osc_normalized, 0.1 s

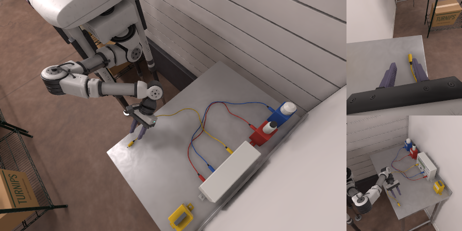R 571 -252 81, 8 -75 -66, -99 -12 1, 40. Base. Camera 920 -255 803, -37 23 -90, 69 72 -10

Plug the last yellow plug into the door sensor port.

[-0.022, -0.047, -0.044, -0.005, 0.002, -0.015, 0.28, 0.000, 0.000, 0.000]
